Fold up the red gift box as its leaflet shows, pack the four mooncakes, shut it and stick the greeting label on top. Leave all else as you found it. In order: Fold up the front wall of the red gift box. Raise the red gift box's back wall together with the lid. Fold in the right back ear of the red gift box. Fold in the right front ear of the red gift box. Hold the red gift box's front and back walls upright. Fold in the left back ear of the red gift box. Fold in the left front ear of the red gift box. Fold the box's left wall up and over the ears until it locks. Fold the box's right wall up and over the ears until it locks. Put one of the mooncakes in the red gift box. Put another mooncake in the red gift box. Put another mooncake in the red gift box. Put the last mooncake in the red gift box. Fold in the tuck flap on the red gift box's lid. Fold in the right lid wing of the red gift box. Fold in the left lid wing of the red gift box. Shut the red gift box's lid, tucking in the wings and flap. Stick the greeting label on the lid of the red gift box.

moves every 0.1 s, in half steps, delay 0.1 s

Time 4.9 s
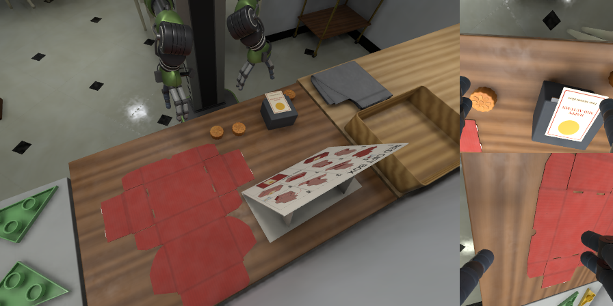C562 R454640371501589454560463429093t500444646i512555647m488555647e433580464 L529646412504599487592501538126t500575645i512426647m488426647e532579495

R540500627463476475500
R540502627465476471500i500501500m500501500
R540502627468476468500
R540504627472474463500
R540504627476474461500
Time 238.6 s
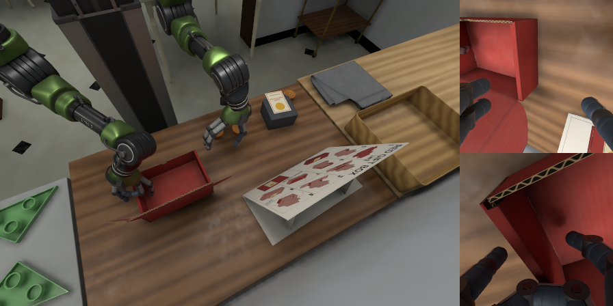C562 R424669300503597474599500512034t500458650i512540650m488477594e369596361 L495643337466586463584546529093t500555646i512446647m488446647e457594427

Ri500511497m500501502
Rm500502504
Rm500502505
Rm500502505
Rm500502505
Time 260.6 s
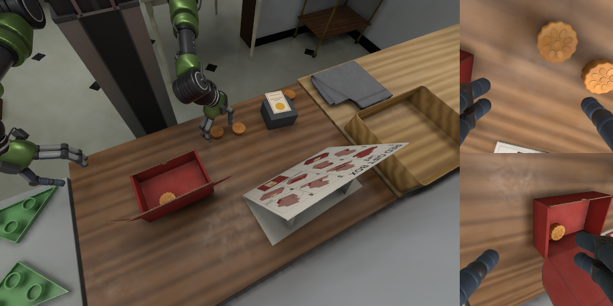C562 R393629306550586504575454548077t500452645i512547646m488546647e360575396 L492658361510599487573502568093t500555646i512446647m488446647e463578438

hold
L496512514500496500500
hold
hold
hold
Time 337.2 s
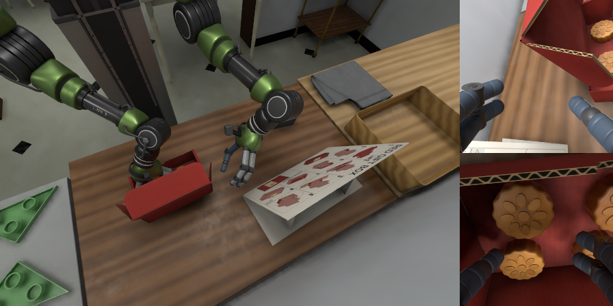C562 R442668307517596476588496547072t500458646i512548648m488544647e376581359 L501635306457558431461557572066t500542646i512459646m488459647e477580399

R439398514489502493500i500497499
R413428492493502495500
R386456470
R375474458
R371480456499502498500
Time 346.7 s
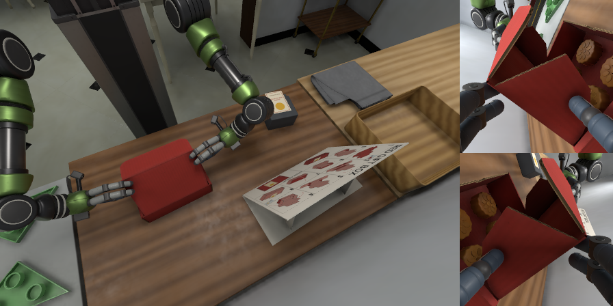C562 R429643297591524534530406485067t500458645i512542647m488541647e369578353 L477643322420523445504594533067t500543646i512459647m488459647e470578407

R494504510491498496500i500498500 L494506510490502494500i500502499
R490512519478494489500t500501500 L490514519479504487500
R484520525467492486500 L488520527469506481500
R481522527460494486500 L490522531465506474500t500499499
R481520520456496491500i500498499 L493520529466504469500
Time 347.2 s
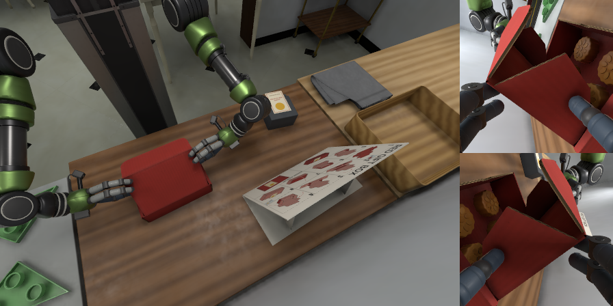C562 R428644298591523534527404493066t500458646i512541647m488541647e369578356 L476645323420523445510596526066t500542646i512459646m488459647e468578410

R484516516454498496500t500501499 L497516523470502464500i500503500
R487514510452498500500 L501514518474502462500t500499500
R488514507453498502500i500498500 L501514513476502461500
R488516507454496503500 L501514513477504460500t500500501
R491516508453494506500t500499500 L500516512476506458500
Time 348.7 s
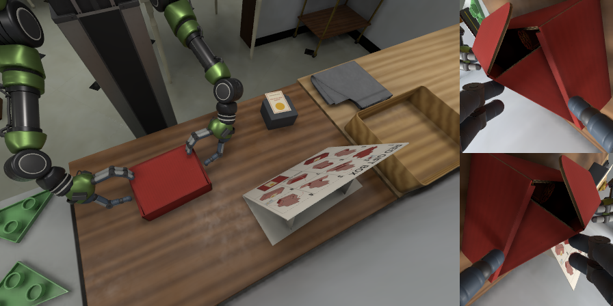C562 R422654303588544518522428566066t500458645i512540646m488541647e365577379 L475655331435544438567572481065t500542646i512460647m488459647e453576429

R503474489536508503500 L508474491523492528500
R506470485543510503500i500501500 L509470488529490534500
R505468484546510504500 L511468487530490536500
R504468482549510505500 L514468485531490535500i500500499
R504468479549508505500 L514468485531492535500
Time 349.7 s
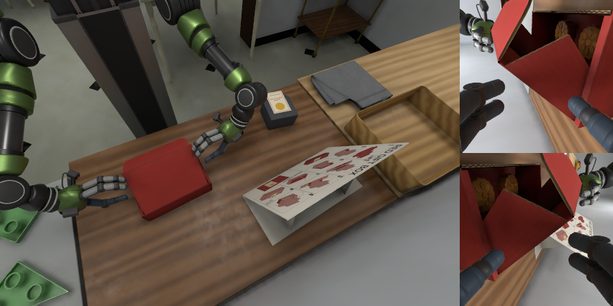C562 R422644296589534530530406517066t500458645i512540646m488541647e368578362 L481644326424533444531594515065t500542646i512460647m488459647e464578415

R457466440535500485500 L573464500507500537500
R471476461522500490500 L549476502504500523500
hold
hold
R498496504
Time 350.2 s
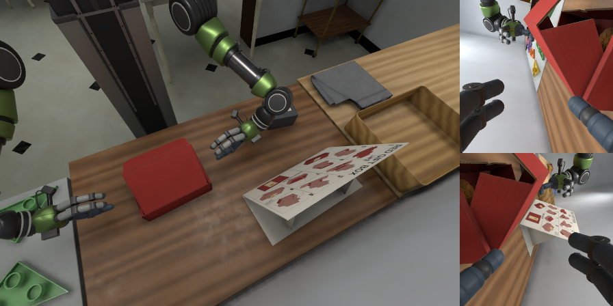C562 R416638286592519535522403496066t500458645i512540646m488541647e368577345 L493638326419519445509597521065t500542646i512459647m488459647e475578405

hold
Rt500502500i500498500m500498500
R500494512503510505500t500505500i500495500m500495500 L497510479508504493500
R498486529508522509500 L492522449516510484500
R496478546512534516500t500505500i500495500m500495500 L486532423525516475500
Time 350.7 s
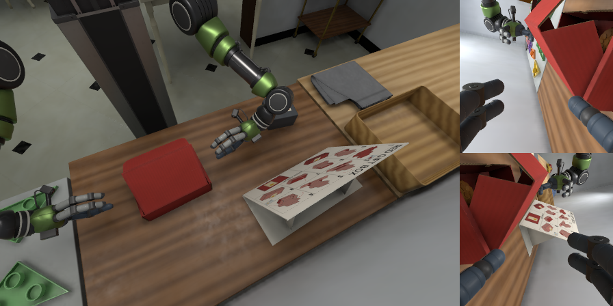C562 R416638286592520535523403495062t500460645i512539646m488539647e368577346 L493638326419520445510597521065t500542646i512459647m488459647e475578405

R497474555513540518500t500502500i500499500m500498500 L483538409531520469500
R498472557514542520500i500499500 L480540403531520466500
R499472558515542519500t500503500i500498500m500498500 L474542402532520468500
R500472557515542519500t500501500i500499500m500499500 L458542406525516472500
R500472557515542519500t500503500i500498500m500497500 L437542416520514479500
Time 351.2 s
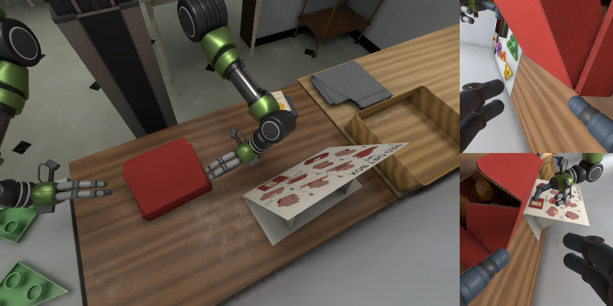C562 R416634295595529513532407481054t500464645i512535646m488535647e367578367 L490646309419544461530588536065t500542646i512459647m488459647e483574390

R507474558515542519500t500501500i500499500m500499500 L413540427513508486500
R515476563514542520500 L393538437
R536482567514542520500 L382538442
R559490575513540518500 L381538448
R579496579514538517500 L399532468
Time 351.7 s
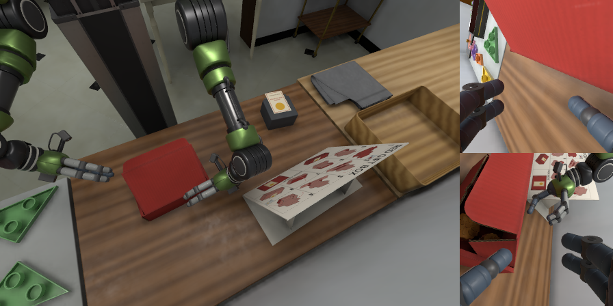C562 R418629305590543490536415462050t500466645i512534646m488533647e365575389 L474655294421555471541581542065t500542646i512459647m488459647e482569374

R593502583513536515500 L426524491
R602502582513536515500 L455516510
R606504585511534515500
R590502573509528511500
R559502552506518506500 Lt500501500
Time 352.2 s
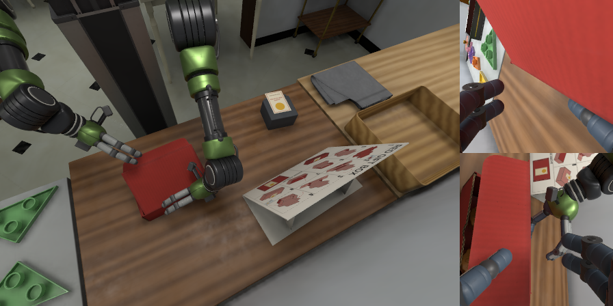C562 R435630320579555472534423446050t500466645i512534646m488533647e344571392 L459660291422555471541581542065t500542646i512459647m488459647e477568370

R531500526
hold
hold
hold
hold
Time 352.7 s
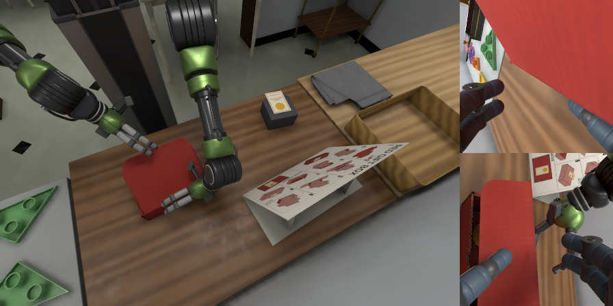C562 R442630326575558467532426441050t500466645i512534646m488533647e338571385 L459660291422555471541581542065t500542646i512459647m488459647e477568371

R503518501497502499500 L498498504500502500500
R505536497496504498500 L496498505500504500500t500501499
R508548491503504501500
R511548482510502506500 L496500505
R514542476523502512500t500499500 L498500504500502500500t500501500
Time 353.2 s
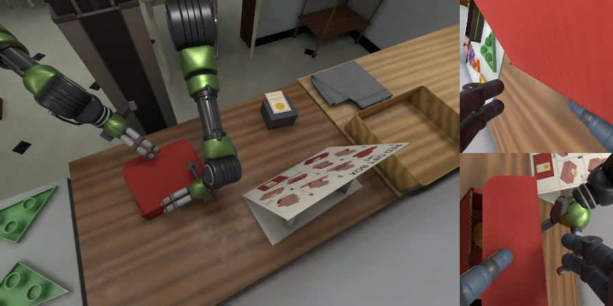C562 R443635325574558466531426441050t500467645i512534646m488533647e339571384 L459660292421555472542581541066t500542645i512459647m488459647e477568370

R516536475533500518500
R514530476540500521500
R511528480541500523500t500499501
R507526484541500523500t500499501 Lt500501501
R506528490540500521500
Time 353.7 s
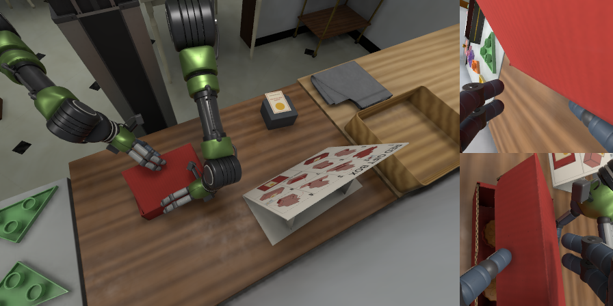C562 R446643321567572481538445426051t500465645i512534646m488533647e352576377 L459660292421555472542581541066t500542645i512459647m488459647e477568370

R504528495535500517500
R502530499527500515500
R498530505513500506500
R494532510498500501500t500501500
R491534517491500496500
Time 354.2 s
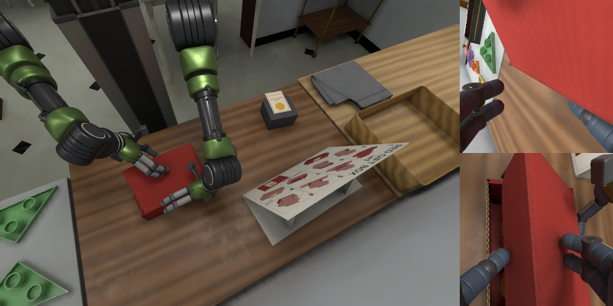C562 R446648320559581495543464417053t500464646i512534646m488535647e362578369 L459660292421555473542581541066t500542646i512459647m488459647e477568370

R489532518490500494500t500504499i500498500m500497500
R492524514494500497500t500507498i500496499m500494499
hold
R498508504t500505499i500497500m500493499
Rt500503500m500494500
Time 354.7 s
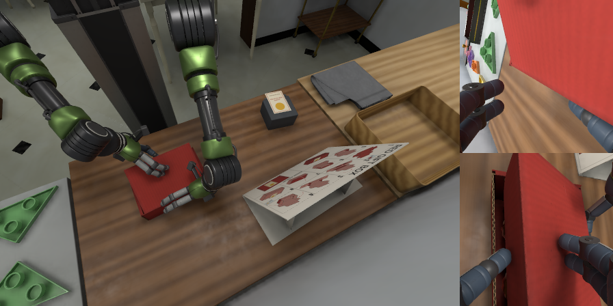C562 R445653322561579491542458419050t500466645i512530646m488536646e359578371 L459660292421555472542581541066t500542646i512459647m488459647e477568370

hold
hold
R494510510504500502500i500501500m500495500
R489516518506500503500t500501500i500502500m500496500 Lt500501499
R484520525
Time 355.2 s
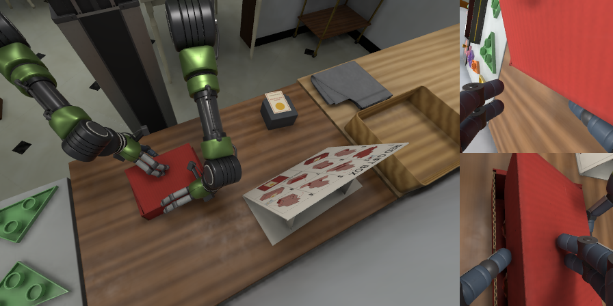C562 R445653323561579491542459419050t500466645i512529646m488536647e359578371 L459660292421555472542581541066t500542646i512459647m488459647e477568370

R482520529507500505500i500502500m500496500
R484524528509500504500t500503499i500501500m500493499 Lt500501500
R486528524510500506500t500505499i500498500m500491499
R491534517t500499500i500502500m500493499
R494536510
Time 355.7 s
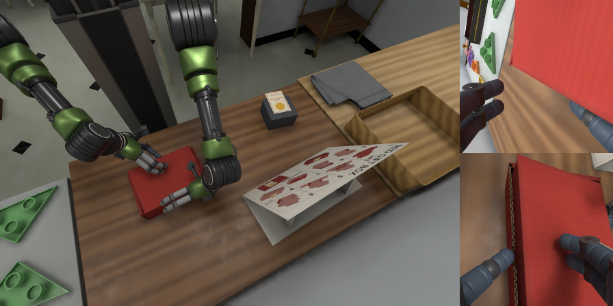C562 R442658327559581496543464417048t500469645i512530646m488537647e358577372 L458660292421555472542581541066t500543645i512459647m488459647e477568370

R497526506m500494500 Lt500499501
Rm500494500
Rm500493500
hold
Rm500493499
R499502503
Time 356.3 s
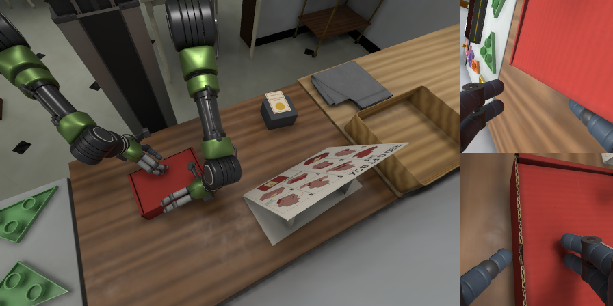C562 R441662328558581496543465417050t500466645i512533646m488534647e359578371 L459660292421555472542581541066t500542646i512459647m488459647e477568370

hold
Rm500493499
R498498504t500495500i500505500m500498499 L503496501t500496500i500504500m500504500
R498474504m500499499 L525486500t500495500i500505500m500505500
R498450501503498501500 L552476503500498500500i500505500m500505500
R499436494499492503500m500503500 L585466516t500495500i500505500m500505500
R496442484497482506500m500504501 L607460534t500496499i500503500
R491460475493472511500m500504501 L622458548i500502500
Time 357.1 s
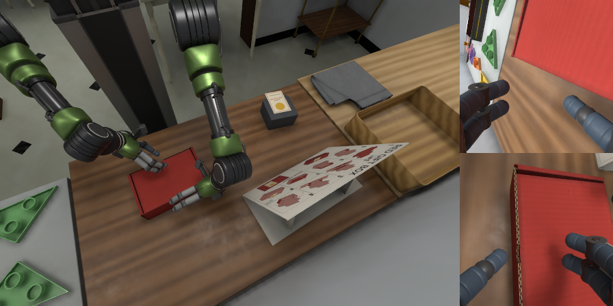C562 R441655328558582498545466418057t500462645i512537646m488534646e358577372 L467657293421555472542581542054t500536646i512465647m488465647e479568371

R490474466489464513500 L626456555t500499500
R487484461486458515500 L625462562498496501500i500501500
R486488460487456517500m500501500 L621466572497490502500
R484490459487454517500 L612476588496478505500
R485490460485454518500 L605484604492468507500
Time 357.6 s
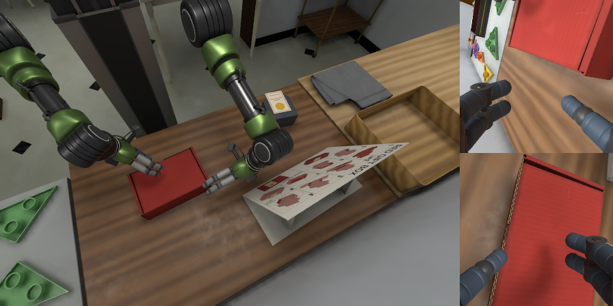C562 R439651321550587505567465435059t500461645i512537646m488537647e363578368 L491649304422554469540582542051t500534646i512467647m488467647e485571380

R483490461484454516500 L597492618490460506500
R486490462481456515500 L591494623488456507500
R485490460479456516500 L586496628489454504500
R485490460479456516500 L583496630487454505500
R484490459479456516500 L579498632488454502500
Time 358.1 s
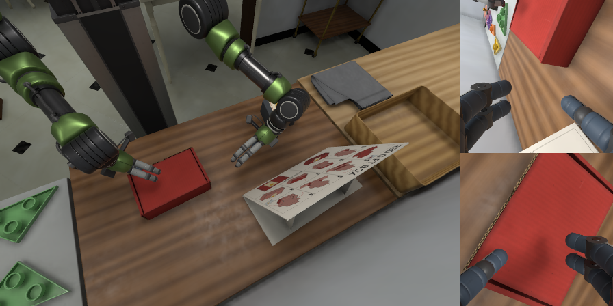C562 R435649313538592508587468463059t500461645i512538646m488537647e368578362 L511648326432548445524586545051t500534646i512467647m488467647e482576398

R485490460482456517500 L575498632488454502500
R485490460485456518500 L573498633487454501500
R485490460489456520500 L570498635487452501500
R485490460489456522500 L569496638486452499500
R485492460491456521500 L565496640487452498500
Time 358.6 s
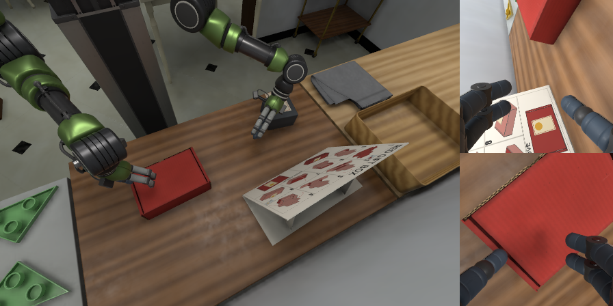C562 R432648305525597508597476494059t500461645i512538646m488537647e373578358 L526647351452541422509590542051t500534646i512467647m488467647e474578410

R485492460491456521500 L561496640486452496500
R485492460489454520500 L559496641488452495500
R485490460488454519500 L557496640487450494500
R483490461487454517500 L555496641489450493500
R483490461486456515500 L550496642488450491500
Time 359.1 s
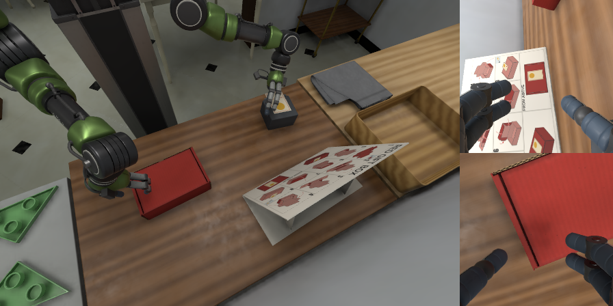C562 R429646297509599507596490525059t500461645i512538646m488537647e377577355 L539646378482534408498594535051t500534646i512467647m488467647e471578413

R484490463486458515500 L548494641490450490500
R489494472488468511500 L545494640490450490500
L543494632491452489500
R497498495 L530496598493464492500
R497498499 L516498557
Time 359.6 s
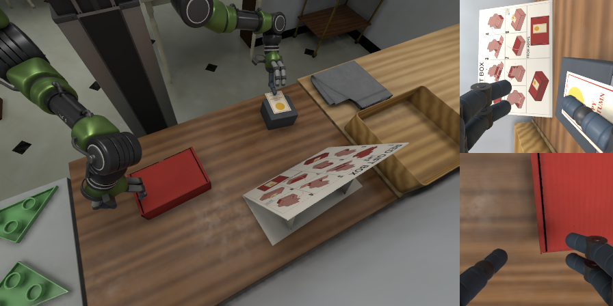C562 R427645291500600500589500546059t500461645i512538646m488537647e378577354 L549645405515527405494596526051t500534646i512467647m488467647e472578415

hold
hold
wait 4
R497500502
L497498499
hold
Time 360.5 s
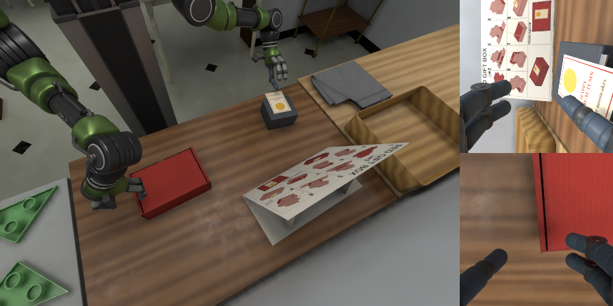C562 R427645291500600500588500547059t500461645i512538646m488537647e377577355 L551645410521526406494597525051t500534646i512467647m488467647e473578417

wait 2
B499500500
B490501502
B476503506
B464504509
B463504509
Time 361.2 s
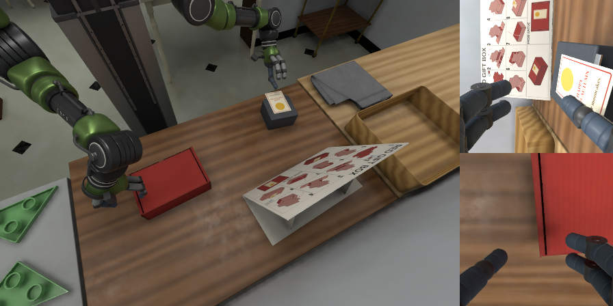C562 R427646294500600501588500547059t500461645i512538646m488537647e376577359 L550645413522527406494596526051t500534646i512467647m488467647e472578421

L495496512 B473503506
hold
L503500485503500501500
L506502478
hold
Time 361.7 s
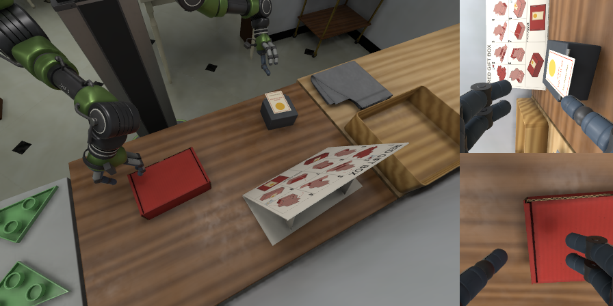C562 R424644308500600499587500549059t500461645i512538646m488537647e373577368 L545645430524525406494597524051t500534646i512467647m488467647e467578433

hold
hold
hold
hold
hold
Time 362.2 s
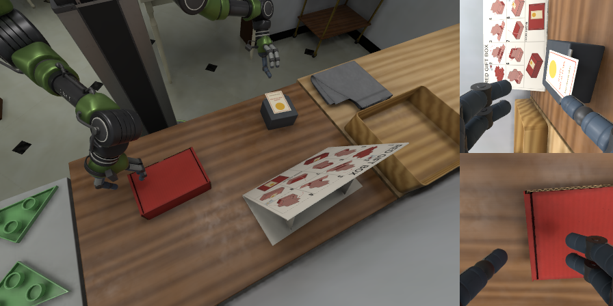C562 R424645306500600500587500549059t500461645i512538646m488537647e373578368 L546645428524526406493597525051t500534646i512467647m488467647e468578432

hold
hold
hold
hold
L498518504
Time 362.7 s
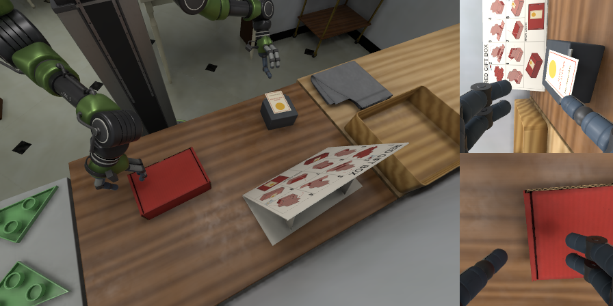C562 R425645305500600500587500549059t500461645i512538646m488537647e373577368 L546645427524526407493596525051t500534646i512467647m488467647e468578432

L498540501
L501558497
L502566496
L501568497
L501564497
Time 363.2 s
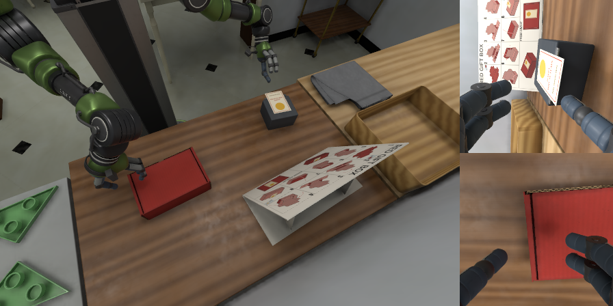C562 R424645306500600500587500549059t500461645i512538646m488537647e373577368 L546652427524526406493597525051t500534646i512467647m488467647e471578434

L497546499
hold
hold
hold
hold
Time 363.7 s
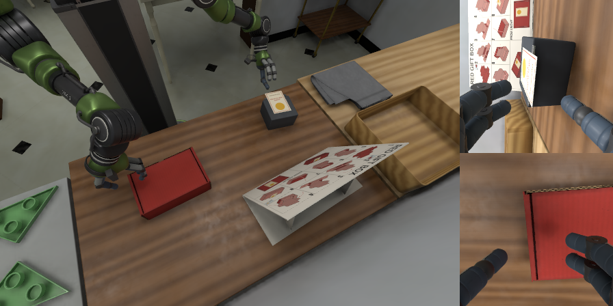C562 R425645306500600500587500549059t500461645i512538646m488537647e373577368 L546661427524526406493597525050t500534646i512467647m488467647e477576438

Rt500504500i500496500m500496500 L503502485499498498500t500495500i500504500m500505500
Rt500512500i500488500m500488500 L508504466i500505500
Rt500512500m500488500 L512506452t500495500i500505500m500506500
Rt500501500i500499500m500499500 L511508446t500494500i500505500m500506500
Rt500506499i500495500m500495499 L511508446t500494500i500505500m500506500
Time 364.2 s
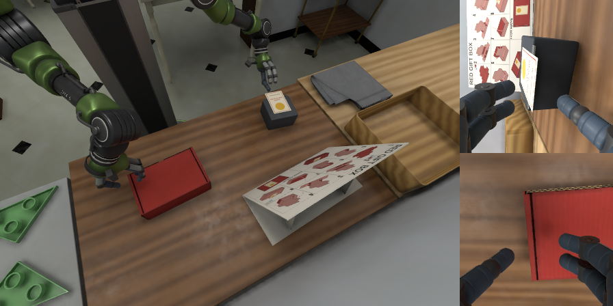C562 R424645306500600500587500549041t500471645i512529646m488529647e373577368 L548662422524526406494597525042t500530646i512471647m488471647e476577437

Rt500501500i500499500m500499500 L509506447t500494500i500505500m500506500
Rt500508499i500494500m500493499 L508504461t500494500i500505500m500506500
Rt500502500i500498500m500497500 Lt500494500i500505500m500506500
Rt500504499i500497499m500497499 Lt500494500i500505500m500506500
Rt500509497i500492498m500493498 Lt500494500i500505500m500506500
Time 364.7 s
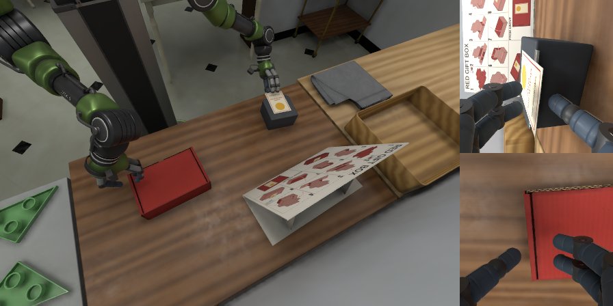C562 R425645305500600500587500549031t500476645i512525646m488524646e373577368 L550663413525526406494597525024t500520646i512478647m488480647e476577434

Rt500499501i500500501m500500501 Lt500494500i500505500m500506500
Rt500496502m500502501 Lt500494500i500505500m500506500
Ri500503501 Lt500494500i500505500m500506500
Lt500494500i500505500m500506500
Lt500494500i500505500m500506500
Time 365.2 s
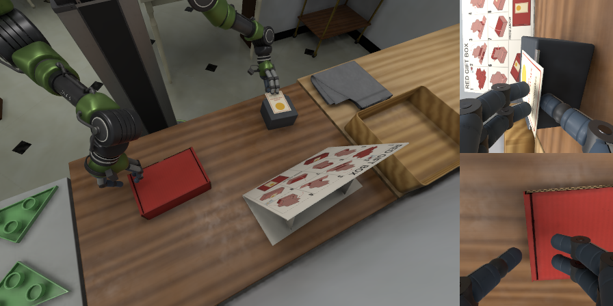C562 R424645306500600500587500549030t500476645i512523647m488523646e373577368 L550663413525526407494597525007t500511646i512485647m488489647e476577434

Li500505500m500505500
Lt500499500i500506500m500502499
Li500506500
Lt500495498i500502499m500506498
Lt500488494i500505497m500510496
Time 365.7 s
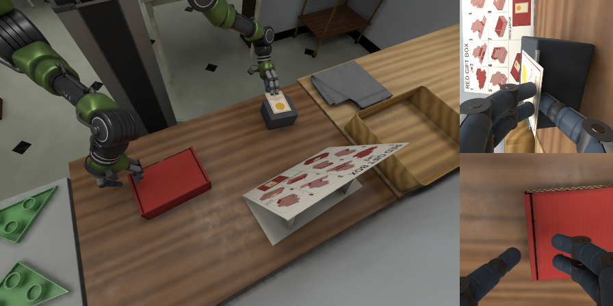C562 R424645306500600500587500549031t500475646i512524646m488524646e373577368 L550663413525525407494597525000t500508647i512492647m488492648e476577434

Lt500483491i500509495m500514494
L498496501502498499500t500482490i500511494m500515493
L498486501505500502500t500483491
L497474499511500503500
L499464498516500505500t500484492m500515493
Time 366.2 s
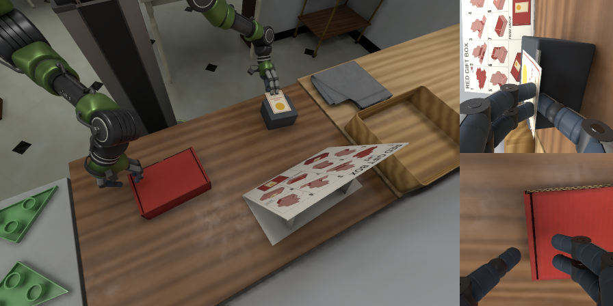C562 R424645305500600500587500549031t500475646i512524646m488524646e373577368 L550663413525526407494597525000t500505645i512493646m488493647e475577434

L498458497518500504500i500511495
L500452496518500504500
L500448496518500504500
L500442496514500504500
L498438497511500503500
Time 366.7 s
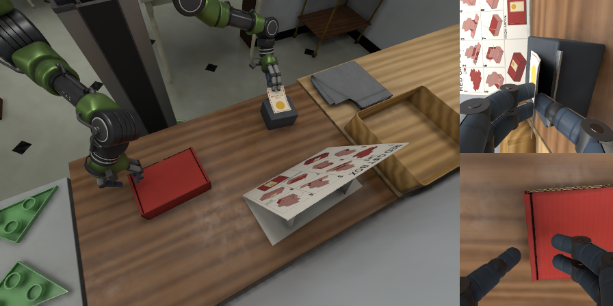C562 R424645306500600500587500549031t500475646i512524646m488524646e373577368 L550655412524538411491593536000t500505645i512492646m488493647e466578430

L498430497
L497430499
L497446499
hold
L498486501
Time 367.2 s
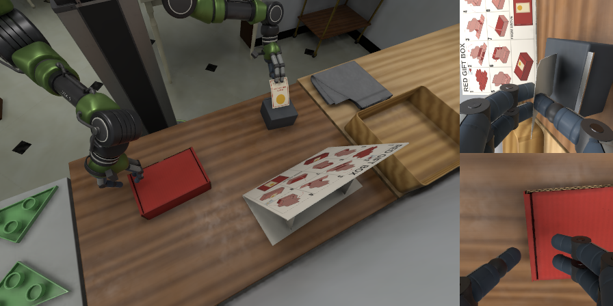C562 R424645305500600500587500549031t500475646i512524646m488524646e373577368 L550643412524543413490590541000t500505645i512492646m488493647e460578427

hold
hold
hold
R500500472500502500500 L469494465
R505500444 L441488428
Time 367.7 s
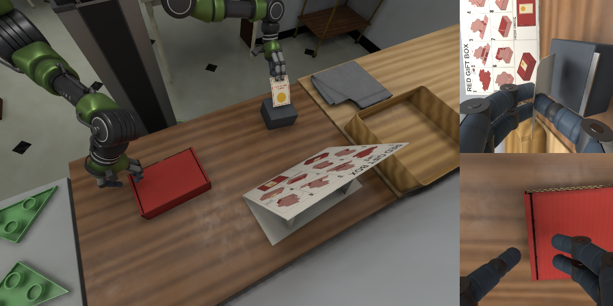C562 R424645306500600500587500549031t500475646i512524646m488524646e373577368 L550642412524542412490591541000t500505645i512492646m488493647e460578427

R509500419500504500500 L420484391
R507500415 L420484375
R505500435 L425488368500498500500
R501498465499502498500 L432492364497496499500
L437496361497494499500
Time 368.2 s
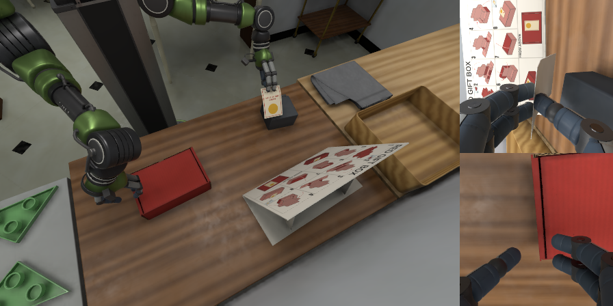C562 R426645293500600501588500547031t500475646i512524646m488524646e380575360 L538640393524543413489590542000t500505645i512492646m488493647e444577426

L442498361497494499500
L441498359497494499500t500486493i500512495m500515493
L440500357498494501500
R500500500 L435500360498494501500
L429500363500494500500
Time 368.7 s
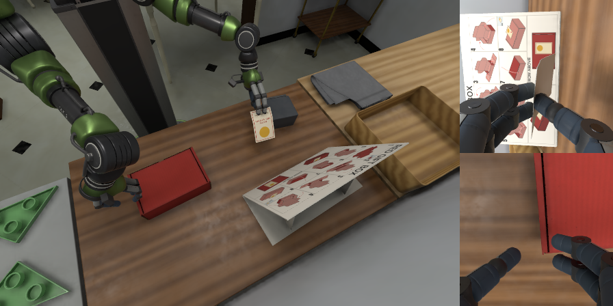C562 R426645291500600500588500547031t500475646i512524646m488524646e381575359 L527639365527542414488591541000t500505645i512492646m488493647e437575437

L419500369499494498500
L407500376497494499500
L392500391497492499500
L380500405498492501500
R498498501 L365502425498492501500
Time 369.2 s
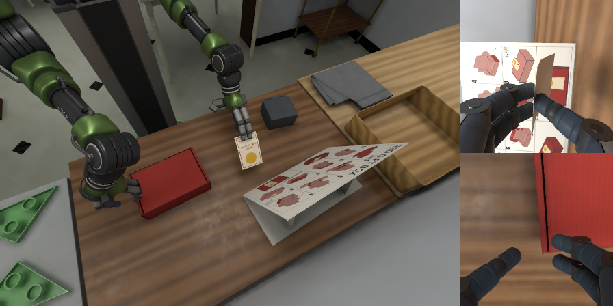C562 R426645291500600500588500547031t500475646i512524646m488524646e381575359 L511640340532542415486591540000t500505645i512492646m488493647e447575447

L356502441500494500500
L350502459500494500500
L346500472500494500500
L344500480498494501500
L345502482498494501500
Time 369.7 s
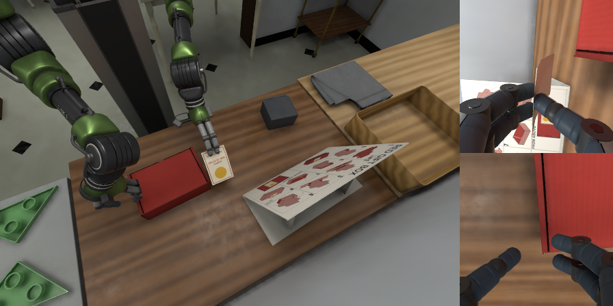C562 R426645291500600500588500547031t500475646i512524646m488524646e381575359 L485640328537542417484591539000t500505645i512492646m488493647e459576450

L344502476498494501500
L346502468500492500500
L352502453500492500500
L364504442500492500500
L402518452503496501500i500513494
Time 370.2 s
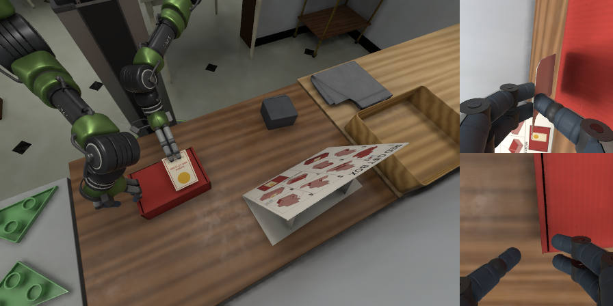C562 R426645291500600500588500547031t500475646i512524646m488524646e381575359 L455641323541542419482591537000t500505645i512492646m488493647e465578439

L442536471504498502500
L475546496509500504500
L487546510513500506500
L490540519517500509500
R503498505 L491536521518500511500
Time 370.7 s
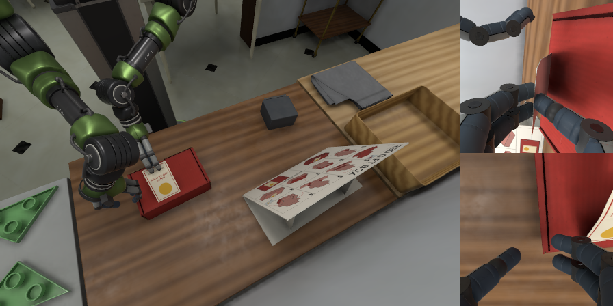C562 R426645291500600500588500547031t500475646i512524646m488524646e381575359 L442647317543545421480589540000t500505645i512492646m488493647e460578426

R518500511 L489532520520500511500
R534500520 L489530520520500511500
R550500527
R557498532 L496512509
R561498534 L498504505
